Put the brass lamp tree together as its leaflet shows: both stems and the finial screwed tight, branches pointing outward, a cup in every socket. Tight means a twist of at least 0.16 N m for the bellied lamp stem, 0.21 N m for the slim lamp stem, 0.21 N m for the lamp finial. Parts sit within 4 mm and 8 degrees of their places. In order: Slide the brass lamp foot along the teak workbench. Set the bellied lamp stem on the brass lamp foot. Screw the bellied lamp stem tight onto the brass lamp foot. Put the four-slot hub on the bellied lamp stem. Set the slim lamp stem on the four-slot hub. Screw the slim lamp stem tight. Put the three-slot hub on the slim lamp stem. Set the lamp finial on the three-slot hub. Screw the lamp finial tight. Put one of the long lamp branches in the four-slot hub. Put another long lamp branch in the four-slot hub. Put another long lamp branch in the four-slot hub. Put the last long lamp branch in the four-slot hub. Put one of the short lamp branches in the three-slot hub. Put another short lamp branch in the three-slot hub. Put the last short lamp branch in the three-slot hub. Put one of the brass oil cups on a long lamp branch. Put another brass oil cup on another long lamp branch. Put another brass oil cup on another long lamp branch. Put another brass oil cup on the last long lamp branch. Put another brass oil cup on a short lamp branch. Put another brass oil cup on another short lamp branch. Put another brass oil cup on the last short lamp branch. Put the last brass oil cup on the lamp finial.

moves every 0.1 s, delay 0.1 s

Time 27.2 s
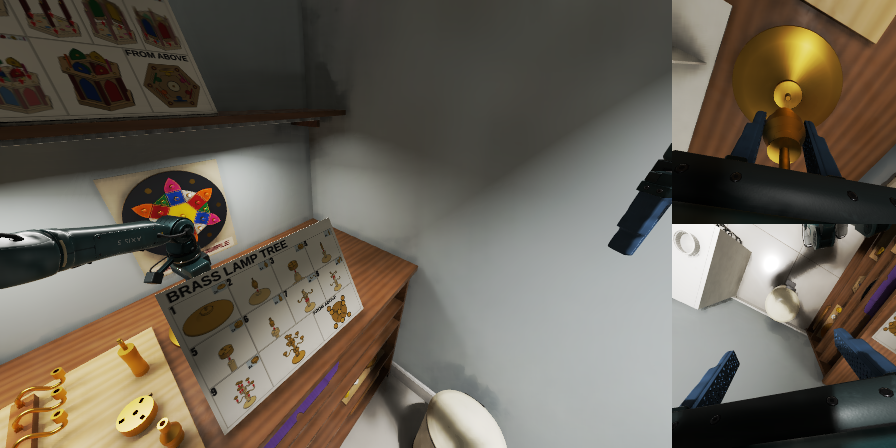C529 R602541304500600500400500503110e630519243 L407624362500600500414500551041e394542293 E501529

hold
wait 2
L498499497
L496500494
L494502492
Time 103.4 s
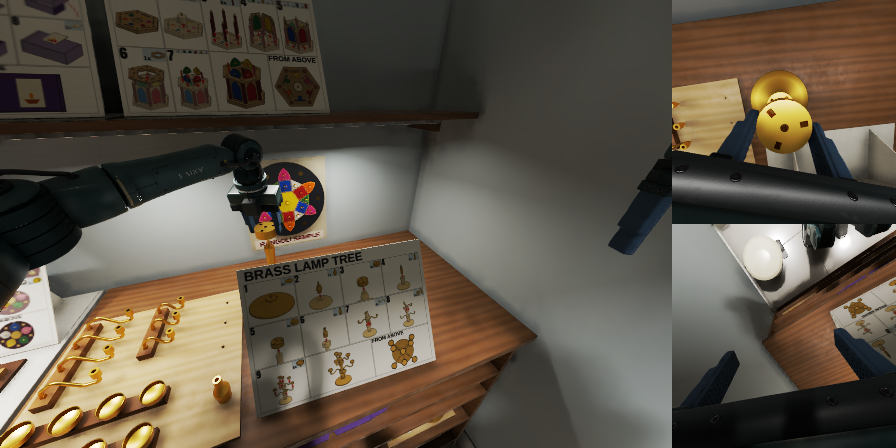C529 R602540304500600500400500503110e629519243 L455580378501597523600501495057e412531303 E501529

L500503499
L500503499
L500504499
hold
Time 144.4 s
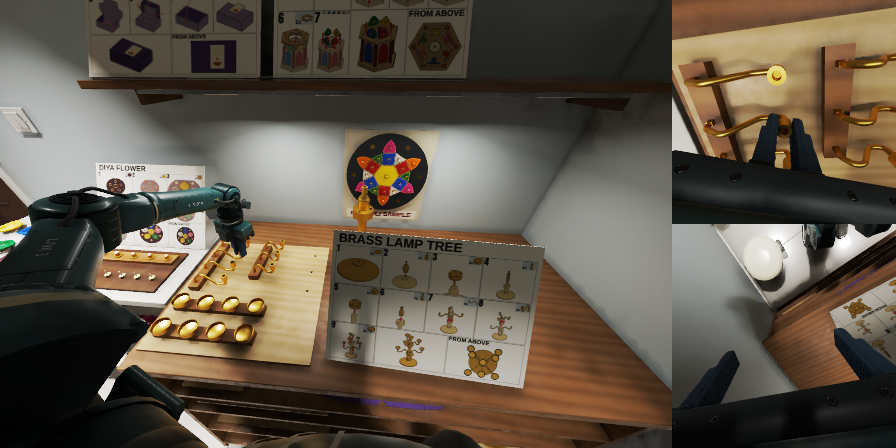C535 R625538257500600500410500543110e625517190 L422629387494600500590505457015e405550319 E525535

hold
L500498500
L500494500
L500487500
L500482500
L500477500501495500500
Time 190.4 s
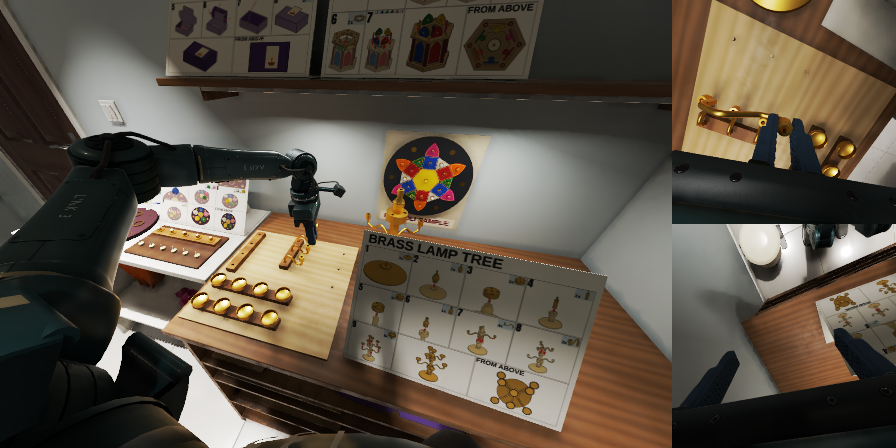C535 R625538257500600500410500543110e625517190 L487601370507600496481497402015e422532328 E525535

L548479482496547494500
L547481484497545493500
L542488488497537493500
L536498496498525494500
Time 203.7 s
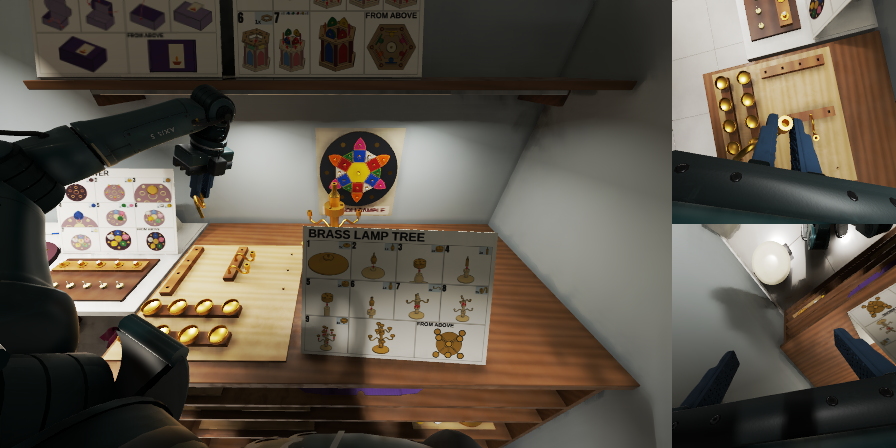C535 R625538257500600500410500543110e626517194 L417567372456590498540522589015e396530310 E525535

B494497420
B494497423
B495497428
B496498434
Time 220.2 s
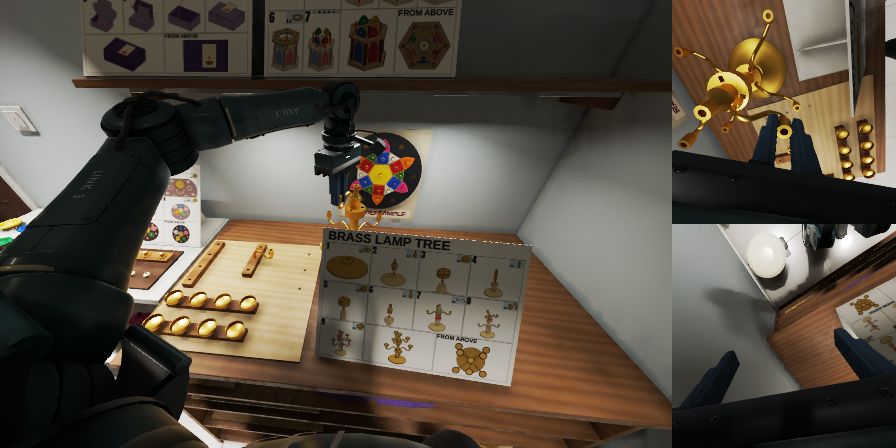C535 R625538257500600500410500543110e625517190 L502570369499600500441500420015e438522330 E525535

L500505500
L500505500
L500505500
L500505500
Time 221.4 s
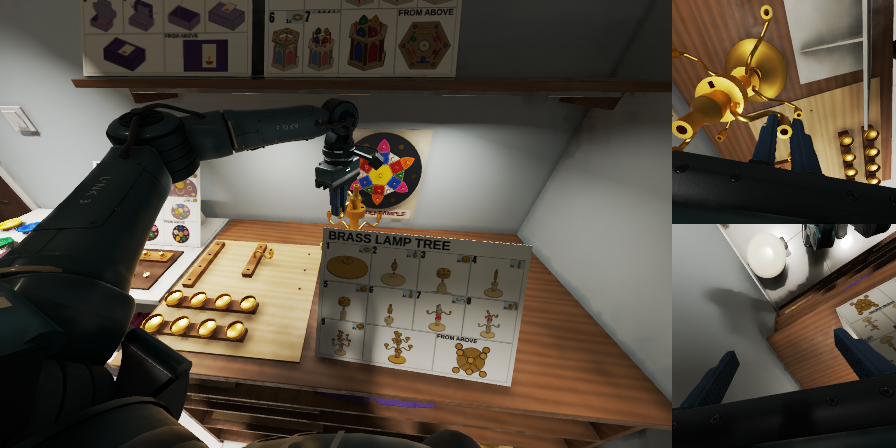C535 R625538257500600500410500543110e625517190 L503578369500600500441500420016e438525331 E525535

L500501500
hold
hold
hold
L500492500e501494499
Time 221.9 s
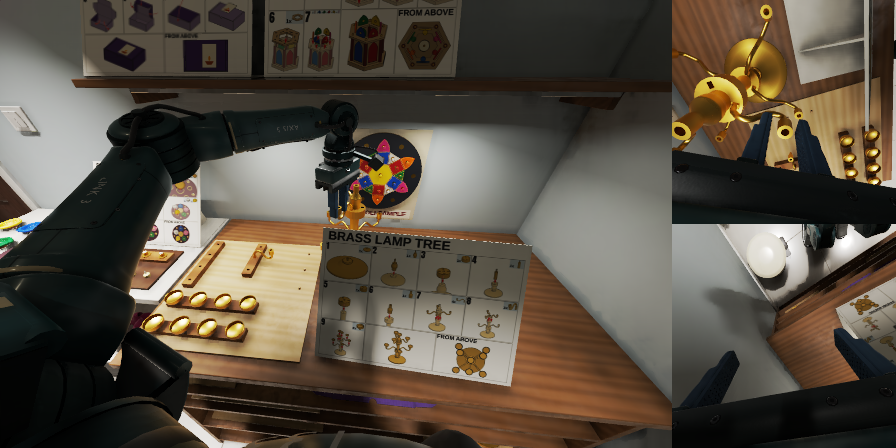C535 R625538257500600500410500543110e625517190 L502578369500600500441500420028e438525331 E525535

L499485500500498500500e501490498
L495482501501491500500
L489485503502482500500
L482493506503470500500
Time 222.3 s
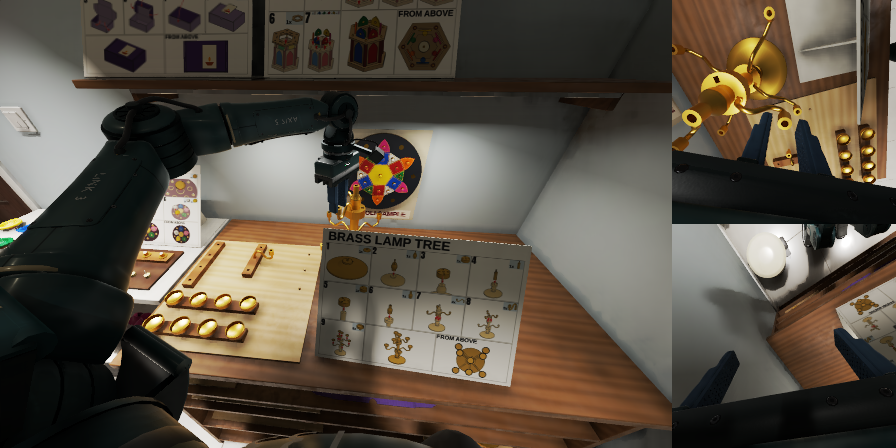C535 R625538257500600500410500543110e625517190 L502573369500600501445500417028e437522330 E525535

L475504508504461499500
L469516510505458498500
L465526512505458498500
L463534512504459497500
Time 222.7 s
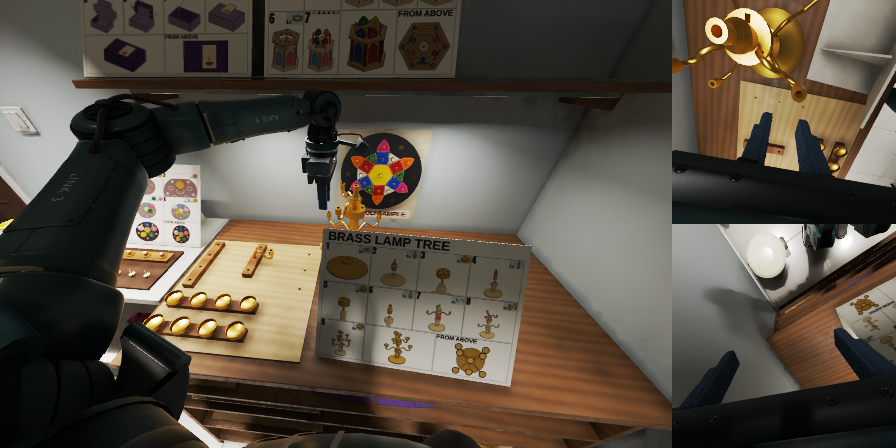C535 R625538257500600500410500543110e625517190 L490576373499600507500507400028e426524328 E525535

L460540513504459496500e470514491
L459543513505460496500
L458544513505460495500
L458544513505460494500
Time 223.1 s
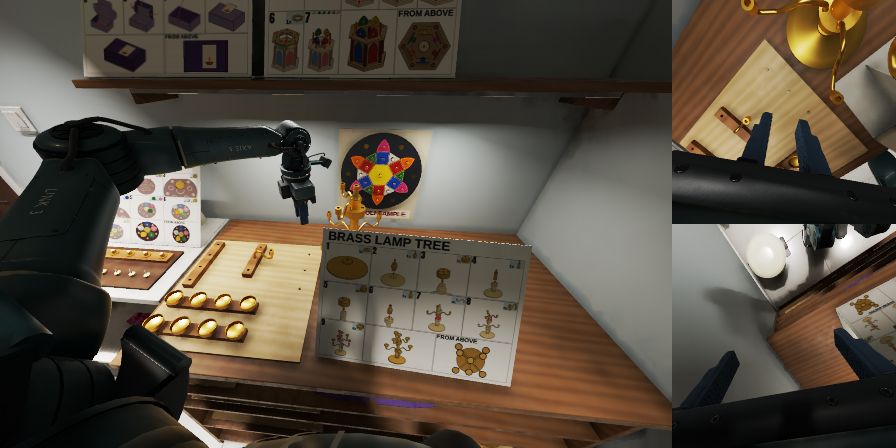C535 R625538257500600500410500543110e625517190 L474592378498599513556512418028e414531324 E525535

L458543514505459494500
L459543513505460493500
L460541513506461493500
L467533511505469494500
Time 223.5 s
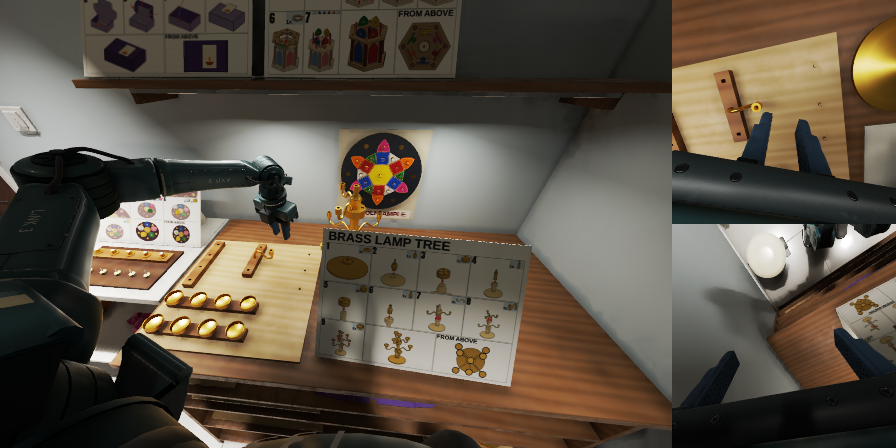C535 R625538257500600500410500543110e625517190 L458608383498598518590510457028e408537321 E525535

L477524507503478496500
L489512504502488498500
L496503501
Le500497500
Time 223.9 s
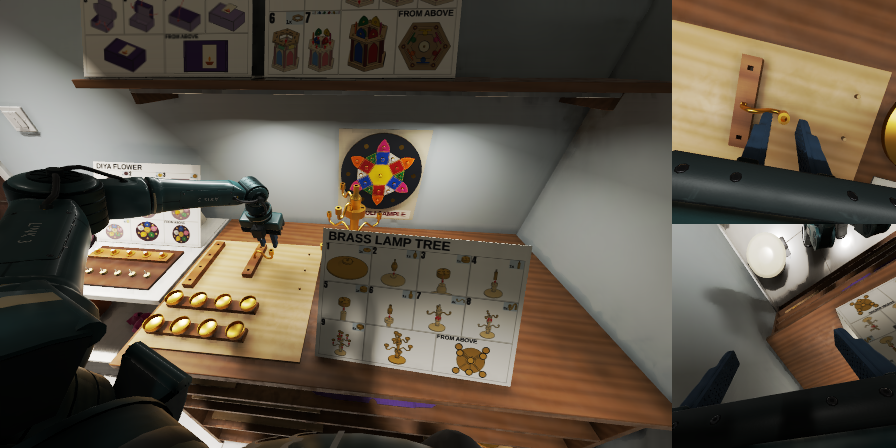C535 R625538257500600500410500543110e625517190 L448619387497597523599506491028e404541319 E525535

hold
hold
hold
hold
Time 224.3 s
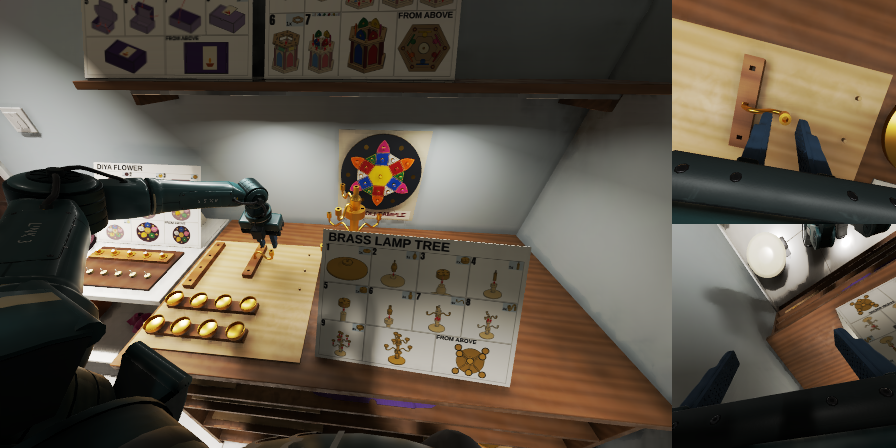C535 R625538257500600500410500543110e625517190 L447620386497597523599506491028e404541319 E525535

L501503500
L501506500
L500511500
L500514501
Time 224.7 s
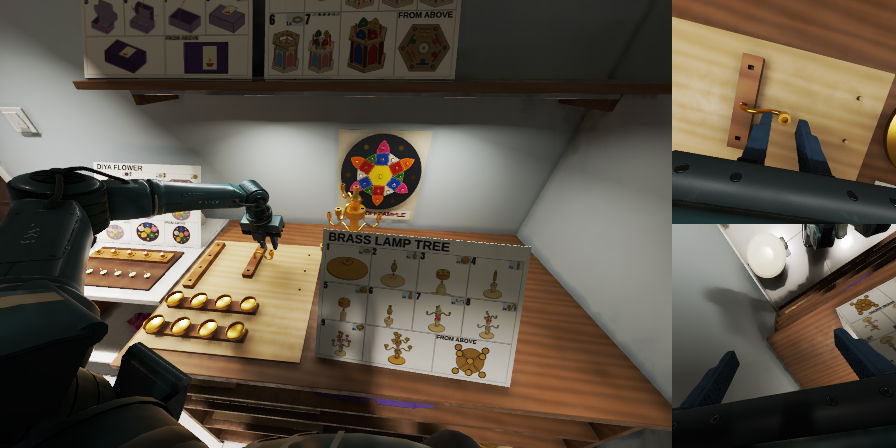C535 R625538257500600500410500543110e625517190 L448621386497597523599506490028e405541319 E525535

L500516500500501500500
L500516500
L500512500
L500508500
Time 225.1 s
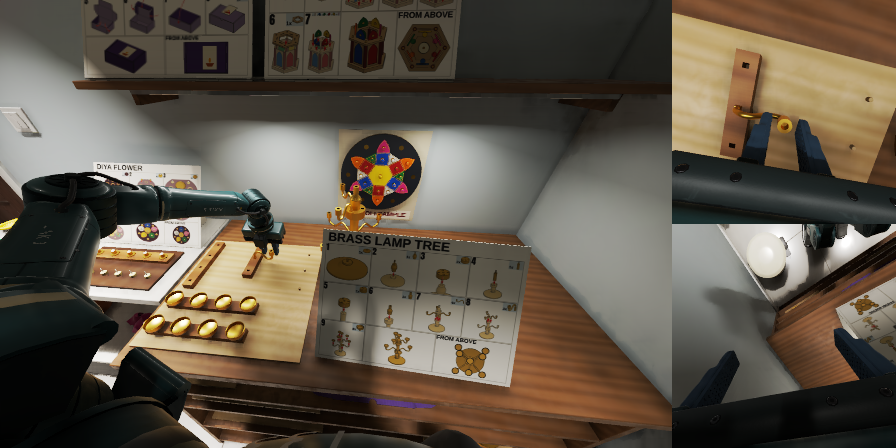C535 R625538257500600500410500543110e625517190 L448628386497597523599506490028e406543320 E525535

hold
hold
L500500500
hold
L500500500500500500472
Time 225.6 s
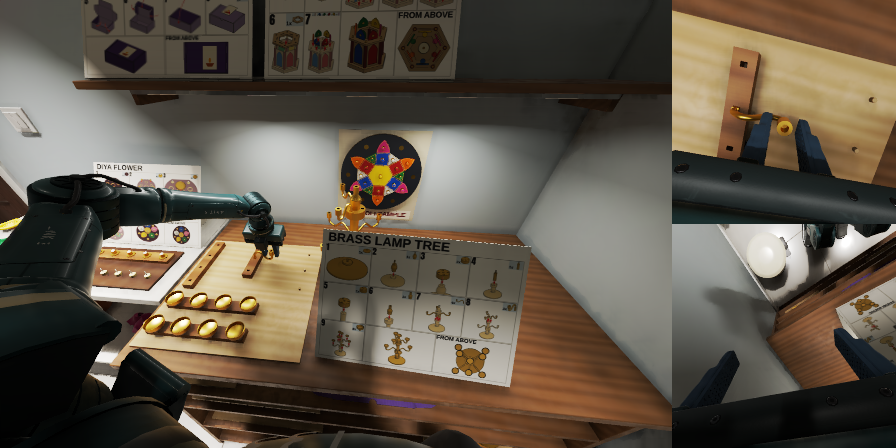C535 R625538257500600500410500543110e625517190 L448629386497597523599506490028e406544320 E525535

hold
hold
hold
hold
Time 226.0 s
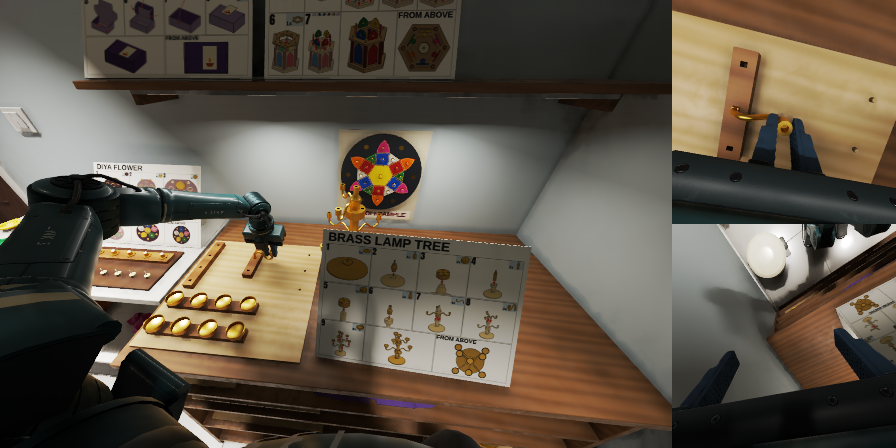C535 R625538257500600500410500543110e625517190 L448629386497597523599506490015e406544320 E525535

L500496500
L500491500
L500485500
L501480499
L506476497
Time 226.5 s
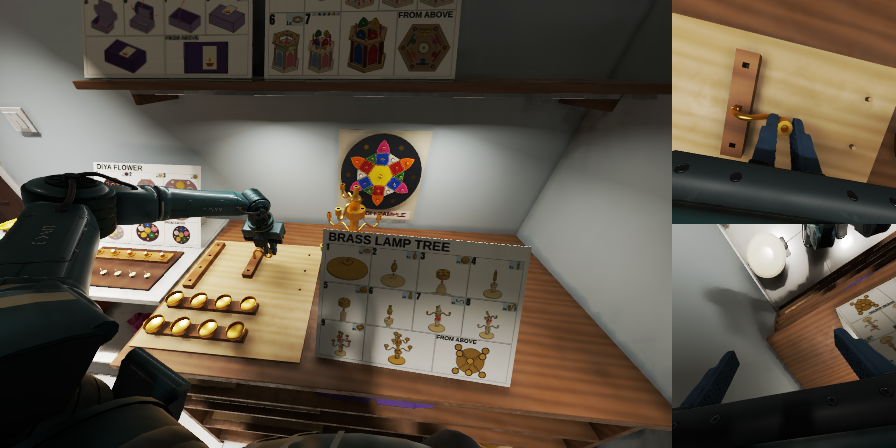C535 R625538257500600500410500543110e625517190 L448626386497597523599506490015e405543320 E525535

L513472495500500499500
L524468491e503486501
L531465488500499498500
L535465485500499498500
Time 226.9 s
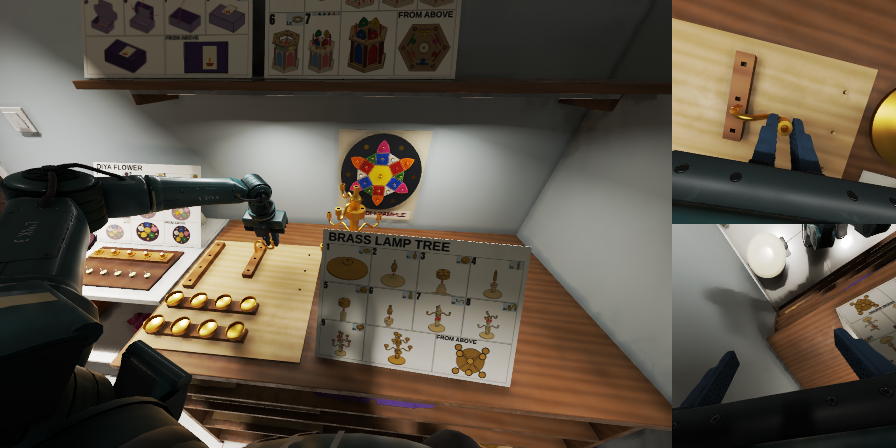C535 R625538257500600500410500543110e625517190 L453614384498597523599504490015e405539319 E525535

L536465484500499498500
L536466485500500498500
L537465485500501498500
L536466485500502498500
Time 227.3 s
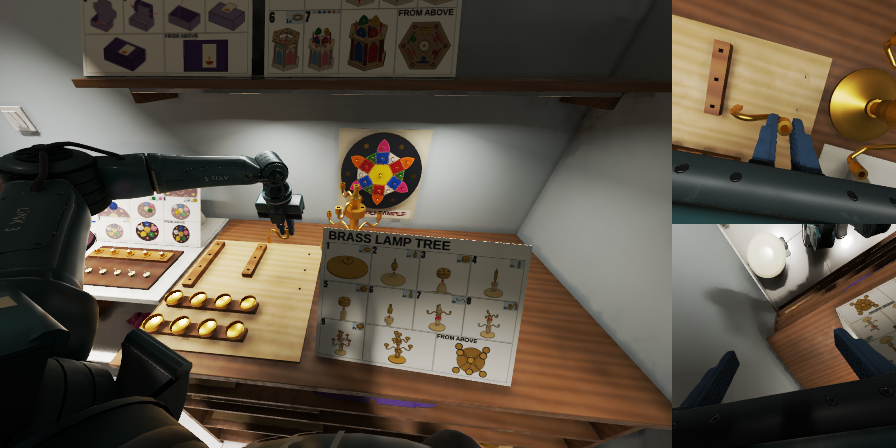C535 R625537257500600500410500543110e625517190 L468599378501597524600502491015e408533321 E525535

L535466484501503499500
L534466483501504499500e517482506
L535466482501504499500
L535468481501504500500
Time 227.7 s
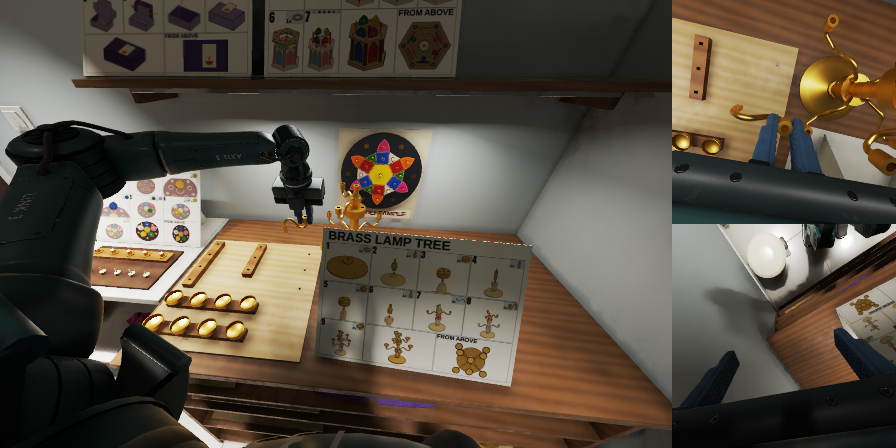C535 R625538257500600500410500543110e625517190 L483585371504597525599500487015e414527323 E525535

L537471480501504500500
L541478483501503501500
L546486485501501501500
L549492489501499501500e544485508
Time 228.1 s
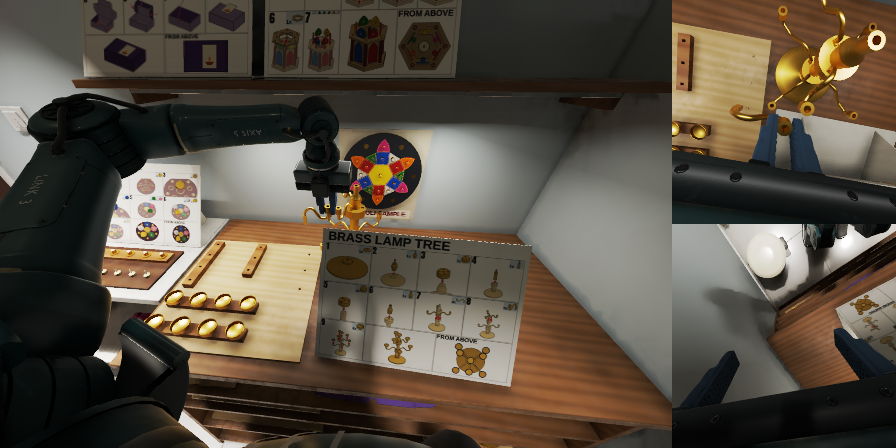C535 R625538257500600500410500543110e625517190 L499573364505596526598500482015e424520326 E525535

L549493493
L545492505500499500500
L542492518500498500500
L538491529499497499500
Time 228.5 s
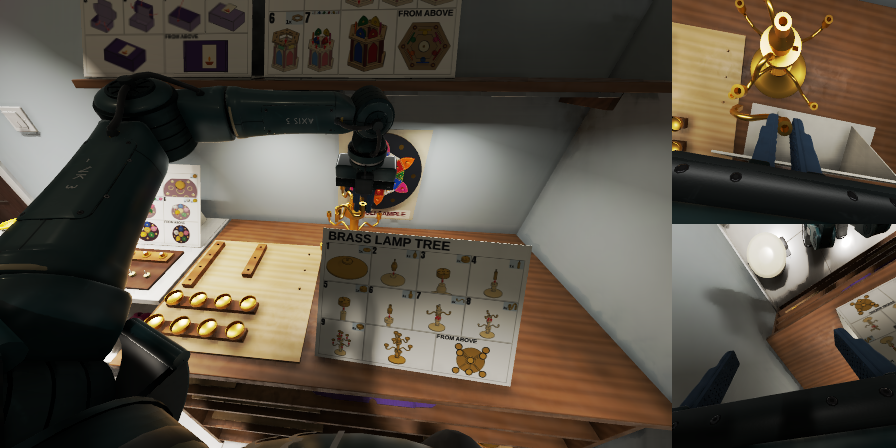C535 R625538257500600500410500543110e625517190 L521569362503596527599502484015e449516329 E525535

L535489534499498499500
L531490535498498499500
L527491533499498500500
L518495528499498500500
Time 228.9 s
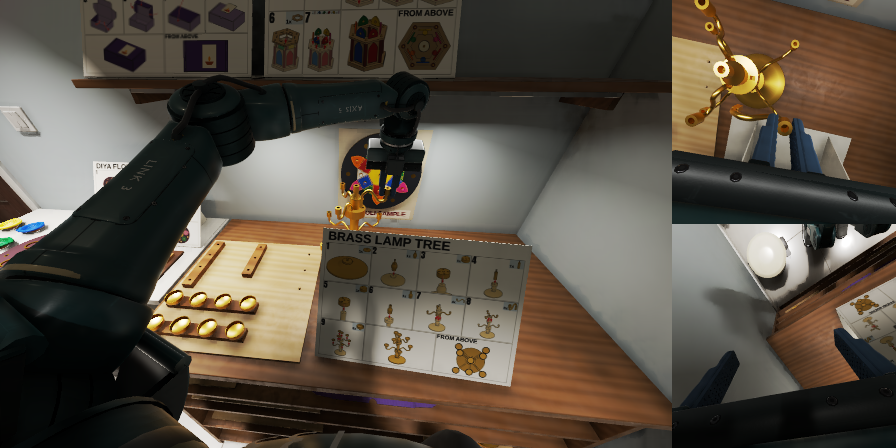C535 R625538257500600500410500543110e625517190 L535565375503597523599500487015e470518328 E525535

L504502520
L492508513
L487511507
L490509503
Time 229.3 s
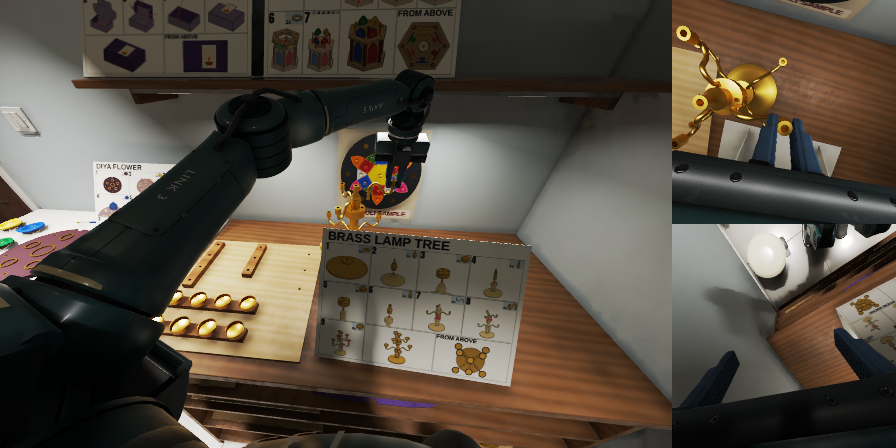C535 R625538257500600500410500543110e625517190 L537566382502597523599500489015e474520327 E525535

hold
L499500500
hold
hold
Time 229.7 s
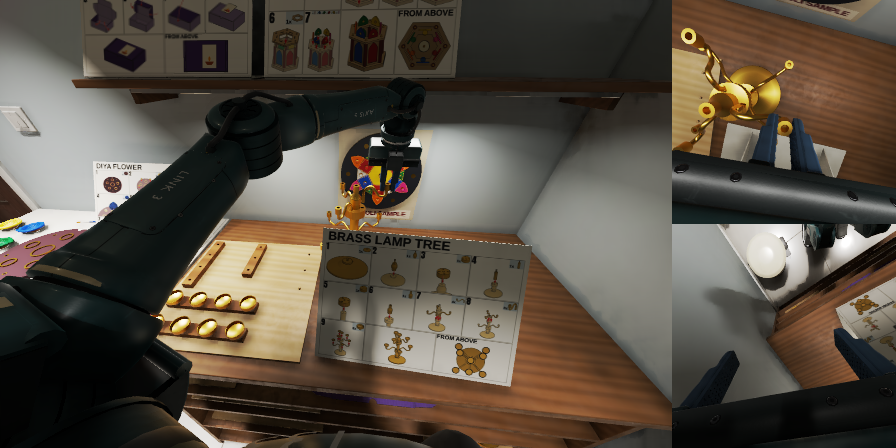C535 R625538257500600500410500543110e625517190 L534568383502597523599500489015e471521328 E525535

L499502500
L500504500499500500500
L500505500
L500505500
L500505500
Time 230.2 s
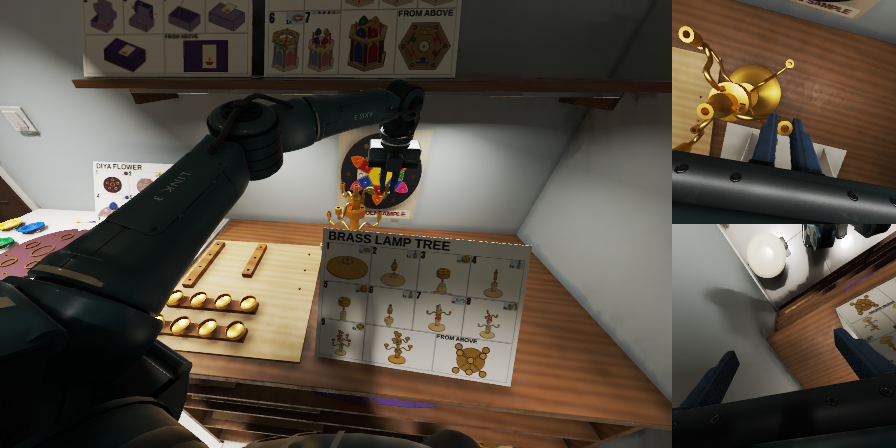C535 R625538257500600500410500543110e625517190 L534570383502597522599500489015e471522328 E525535

L500506500
L500506500
L500506500
L500505500
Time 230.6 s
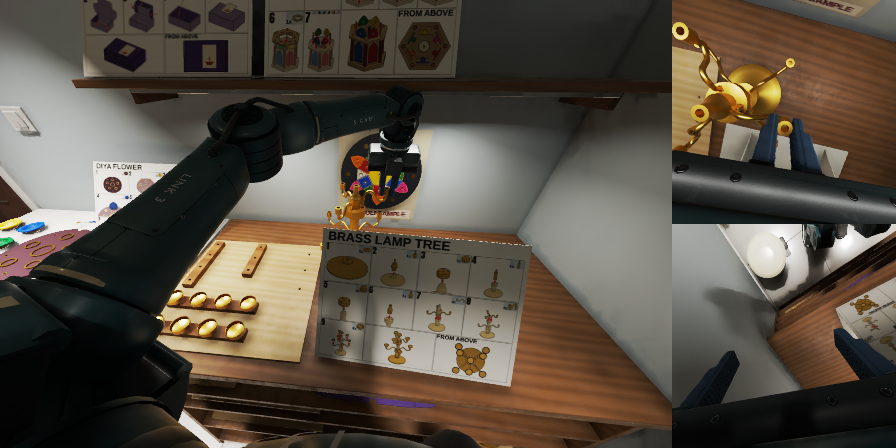C535 R625538257500600500410500543110e625517190 L534572383502597522599500489015e471523329 E525535

L500504500
L500503500
hold
hold
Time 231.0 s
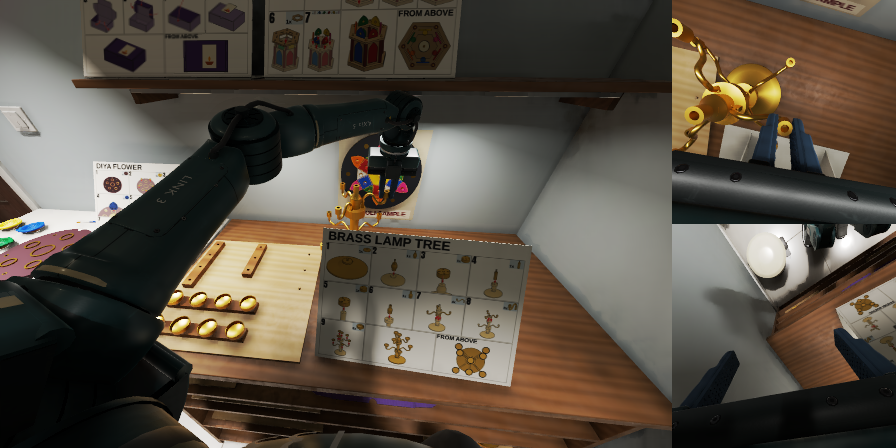C535 R625538257500600500410500543110e625517190 L534574383502597522599500489015e471524329 E525535

hold
L500505500
L500510500
L500510500
L500506500500500500513
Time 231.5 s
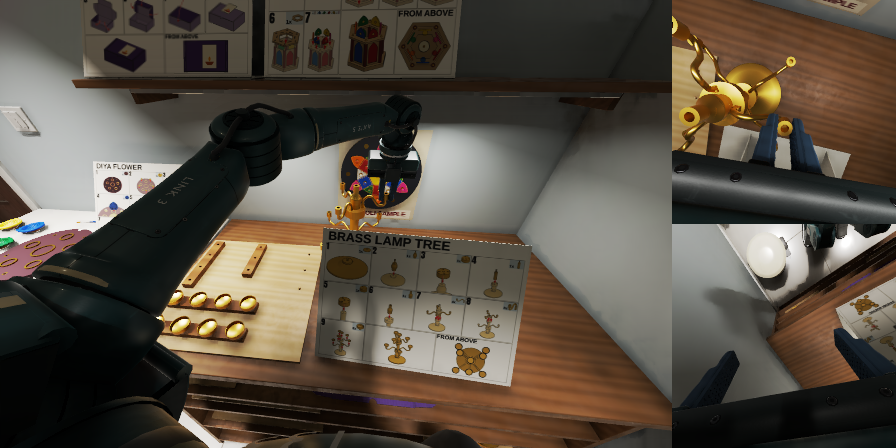C535 R625538257500600500410500543110e625517190 L535576383502597522599500488015e470525329 E525535

hold
hold
hold
hold
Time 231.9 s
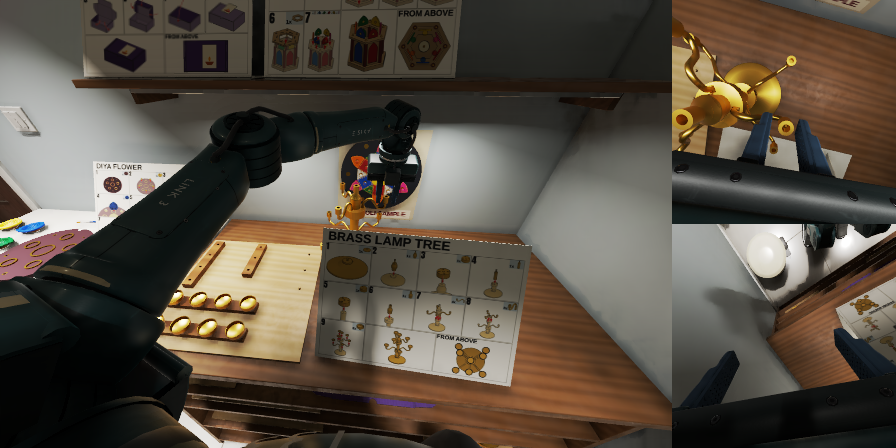C535 R625538257500600500410500543110e625517190 L534578383502597522599500488028e470525330 E525535

hold
L499492499
L498483496500501501500
L492476486499503502500
L484474476498506503500
L474475466498510504500
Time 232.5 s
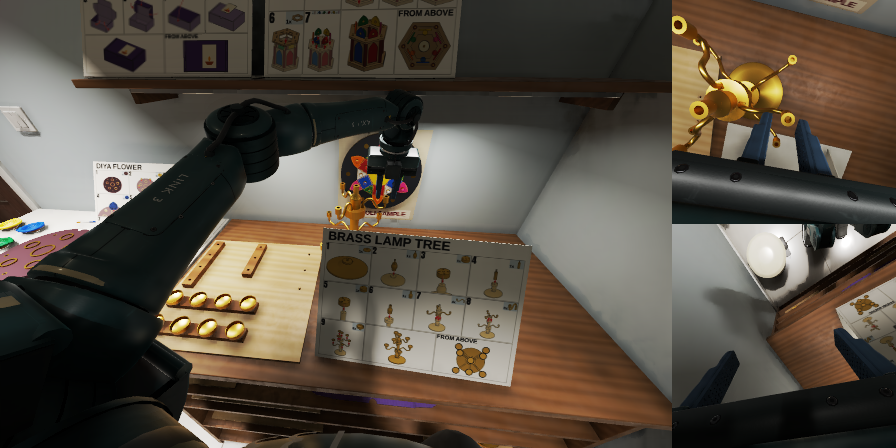C535 R625538257500600500410500543110e625517190 L533572380501598522599502487028e468522329 E525535

L467477458497512505500
L463478452496514506500e454480495
L463478451496514506528
L463478451496514506500
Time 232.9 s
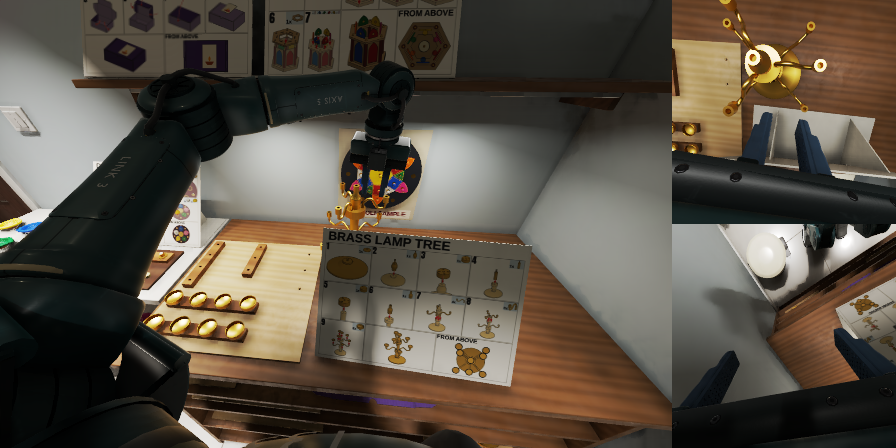C535 R625538257500600500410500543110e625517190 L519561362498598518594508468028e447512328 E525535

L464478451495514506500
L463478452495514506500
L463479452495515505500
L464483455495514505500e469493487
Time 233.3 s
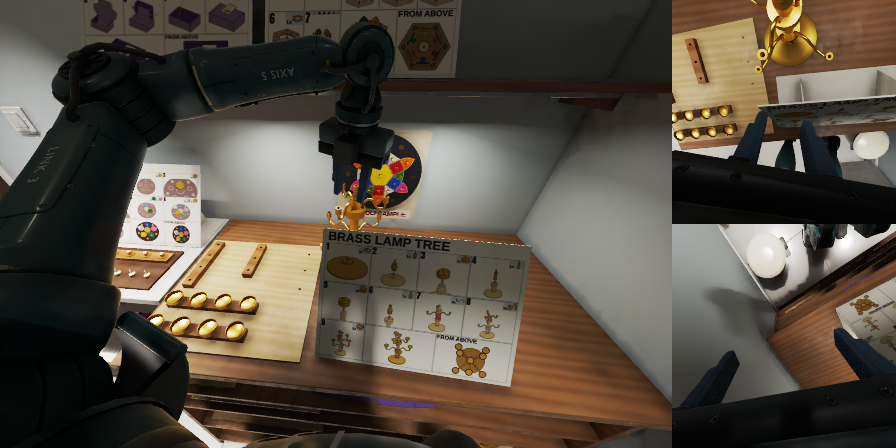C535 R625538257500600500410500543110e625517190 L505552344494599514586512451042e435510325 E525535

L464489461495514505500e470490483
L465503472495513505500e470498486
L465519483494513505500e470512492
L466536497494512504500e471524497
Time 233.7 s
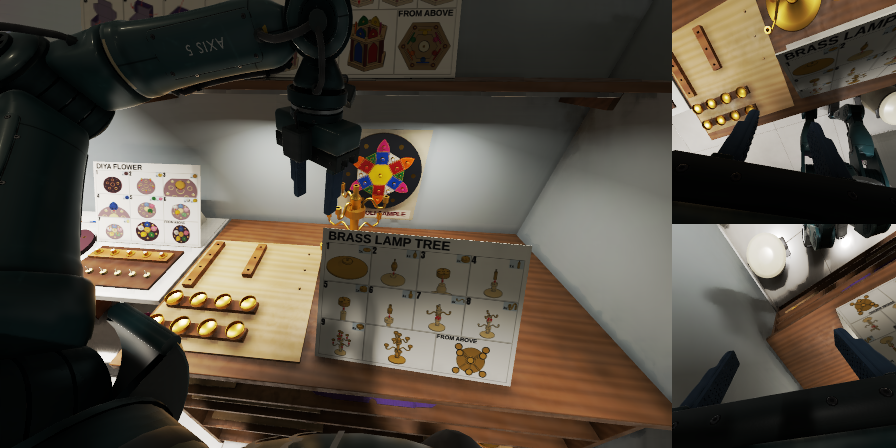C535 R625538257500600500410500543110e625517190 L490548329491599510574514434056e422507319 E525535

L468546506495512503500
L468552510496511503500
L468553511496511503500
L468553512496511503500
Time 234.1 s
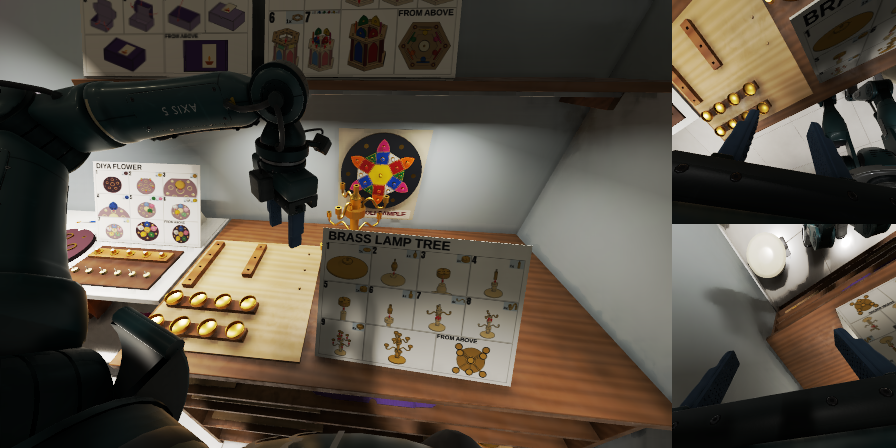C535 R625538257500600500410500543110e625517190 L477565329487599505561512421056e409519318 E525535

L468553512495512503500
L468553511495511503500e479522488
L468553511496511502500e482520487
L469552512496511502500e483522488
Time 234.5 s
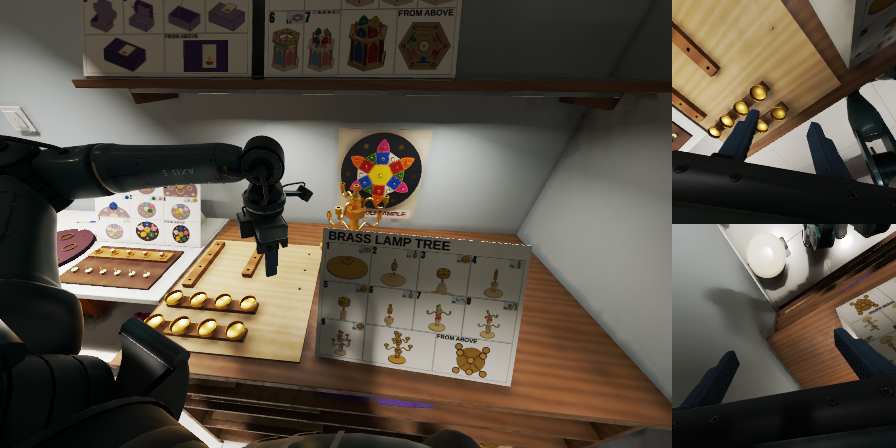C535 R625538257500600500410500543110e625517190 L463588334483599500546508412056e400531314 E525535

L468552512496511502500
L468552512496511502500
L469551511496511502500
L475542509497509502500
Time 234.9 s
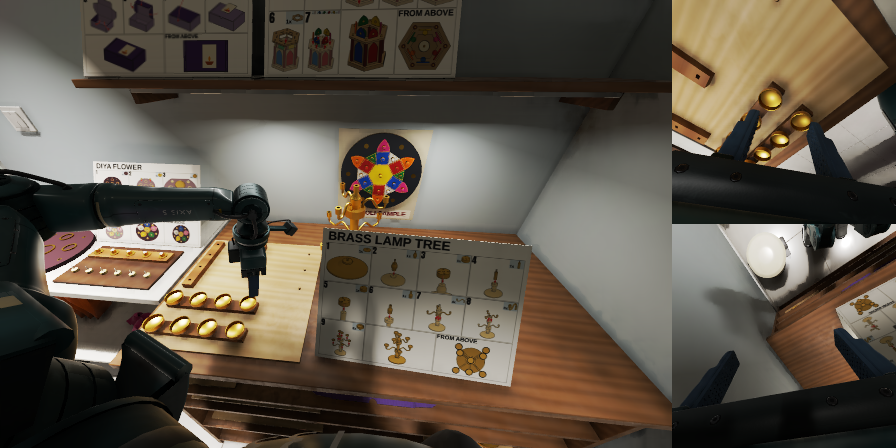C535 R625538257500600500410500543110e625517190 L449610339480598497531503405056e394540309 E525535

L483529506498506501500
L491514503499503500500
L497504501
hold
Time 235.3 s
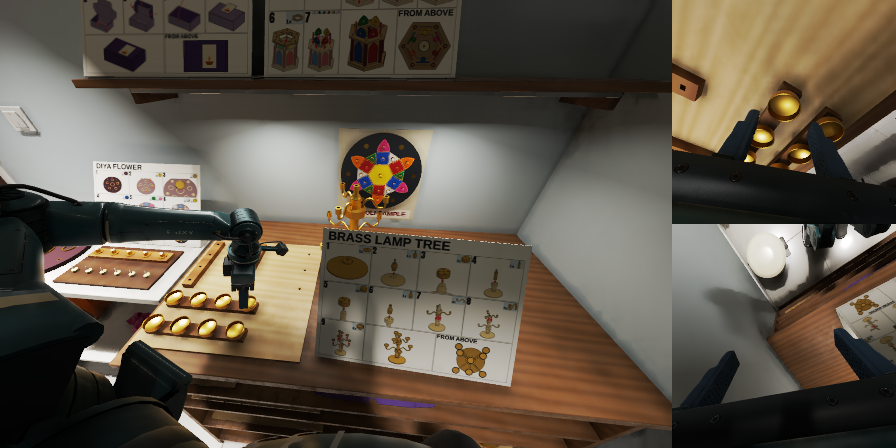C535 R625538257500600500410500543110e625517190 L441624341478597495522500402056e393543308 E525535

L500500500500500500500
hold
L500501500
L500504500
L500509500
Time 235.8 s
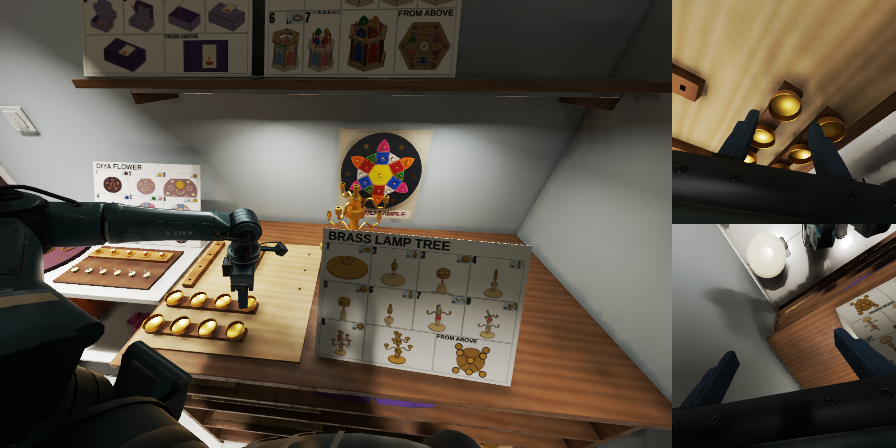C535 R625538257500600500410500543110e625517190 L441624341478597495522500402056e393543308 E525535

L500515500
L500518500
L500516501
L500512501500500501500
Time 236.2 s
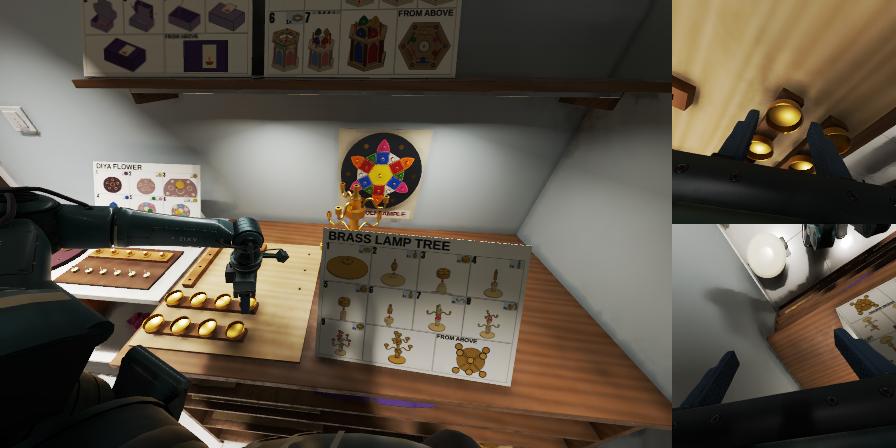C535 R625538257500600500410500543110e625517190 L441631341478597495522500402056e395544310 E525535

L500506500
hold
L500500500
hold
L500500500500500500460
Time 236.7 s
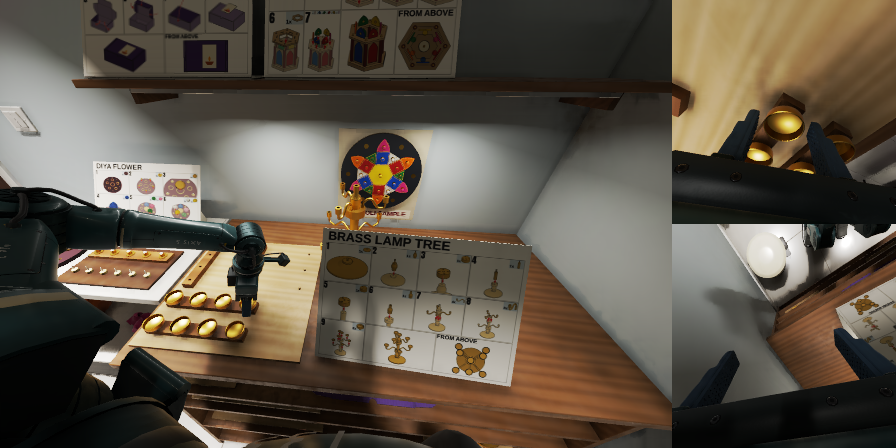C535 R625538257500600500410500543110e625517190 L441632341477597495522500402056e395545311 E525535

L500500500500500500460
L500500500500500500460
L500500500500500500460
L500499500500500500490
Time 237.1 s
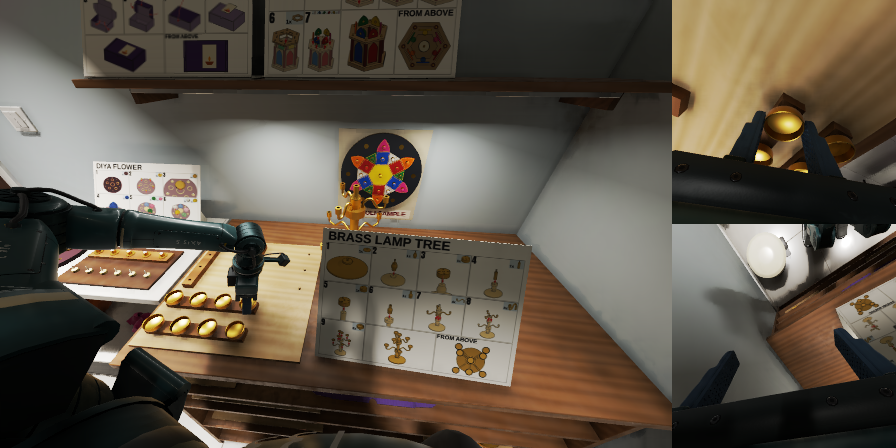C535 R625538257500600500410500543110e625517190 L441632341477597495522500402042e395545311 E525535

L500496500500500500490
L500491500500500500490
L500484500
L501478500e496493496
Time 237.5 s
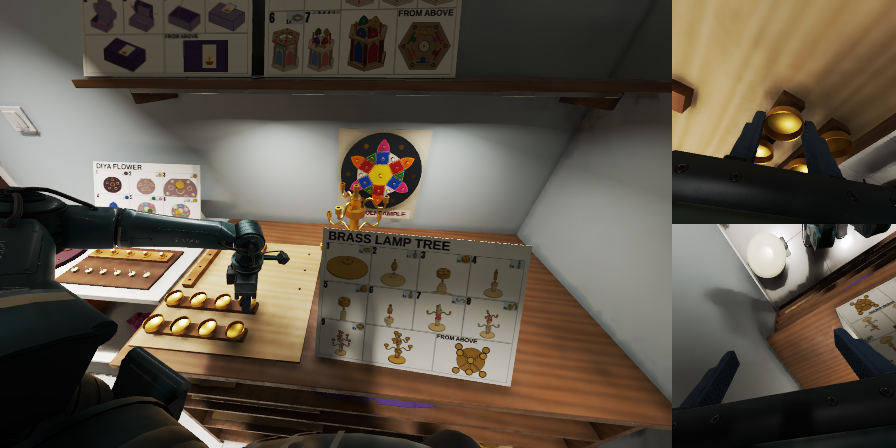C535 R625538257500600500410500543110e625517190 L441629342477597495522500402042e394544310 E525535

Re500498499 L504468500e497491496
L508458501500499500500e497490496
L512447502500498500500e500490499
L514440503499497500500e504487503
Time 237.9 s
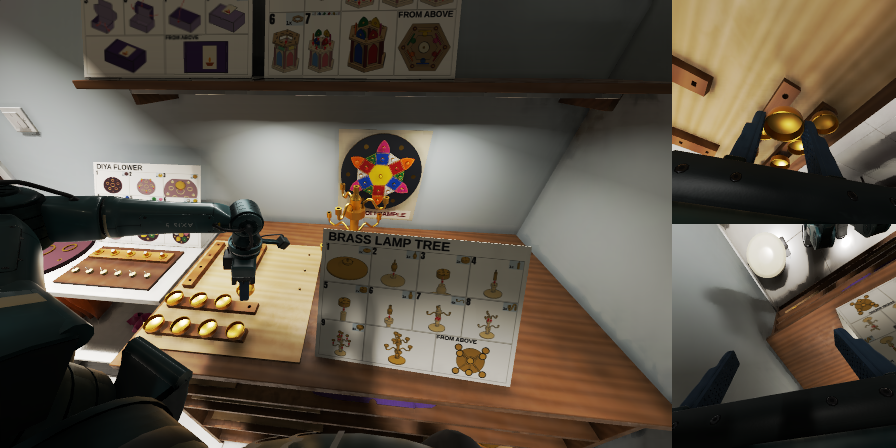C535 R625538257500600500410500543110e625517190 L443615342478597495523500403042e393541309 E525535

L515438503
L515437503500498500500
L515437503500497500500
L515437502500497501500
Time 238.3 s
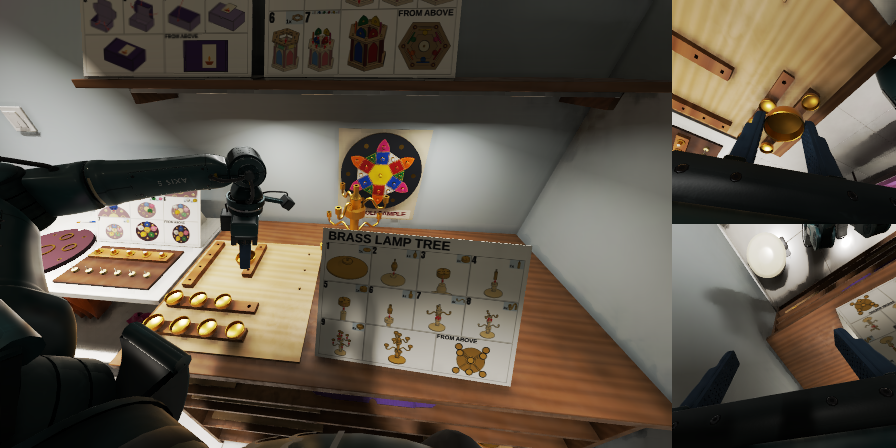C535 R625538257500600500410500543110e625517190 L450589343478597494526500403042e395535310 E525535

L515438503500497501500e516475510
L516439503500497500500e518469508
L520443504500497500500e522462506
L525452505500496500500e528456504
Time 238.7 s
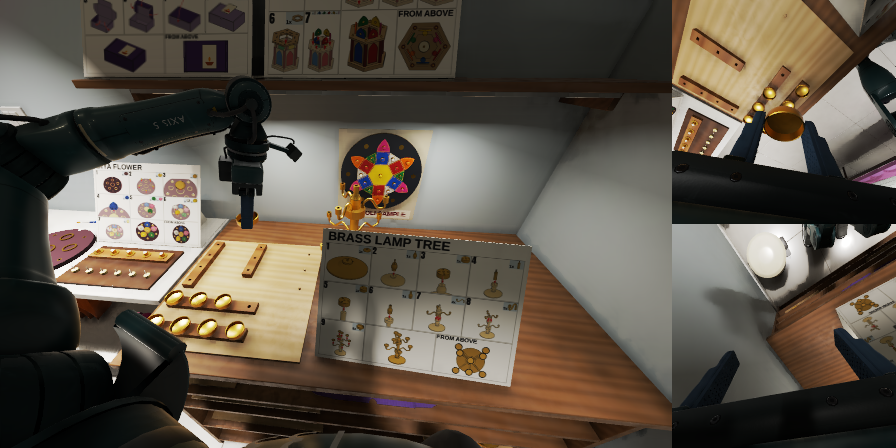C535 R625538257500600500410500543110e625517190 L456563345479597493530500405042e401525314 E525535

L536465508500494501500e536454504
L546477510501492500500e545459507
L556489512501490500500e552471512
L561496513501489500500
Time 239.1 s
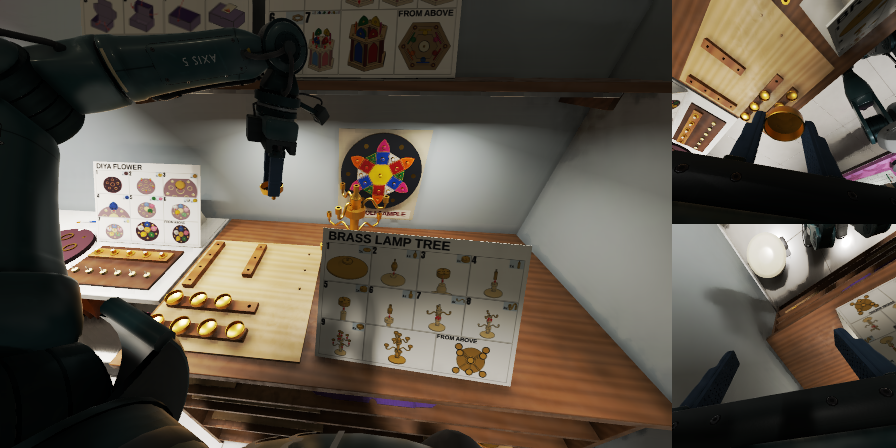C535 R625538257500600500410500543110e625517190 L473549348478597492539501408042e416507316 E525535

L564500514501489500500
L564502514502489500500
L561507513501490500500
L556513512501491500500
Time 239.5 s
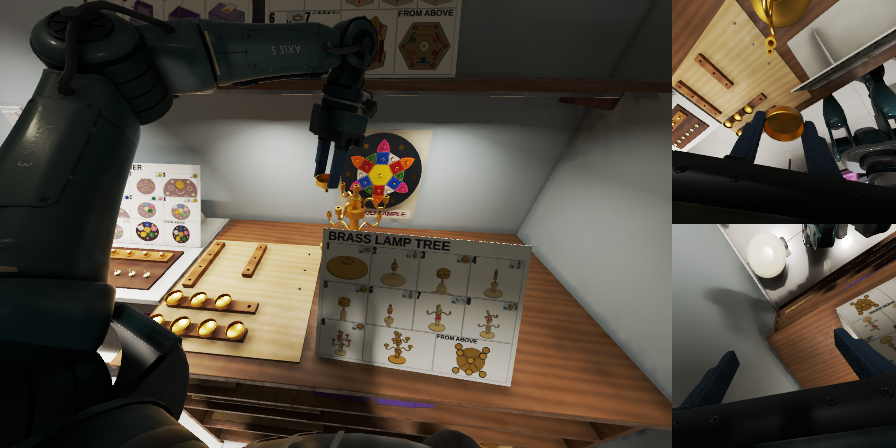C535 R625538257500600500410500543110e625517190 L502550354479597489555503417042e448503323 E525535

L547525511501492500500
L540538510501493500500
L532550508501494500500
L527557507501495500500e526526506
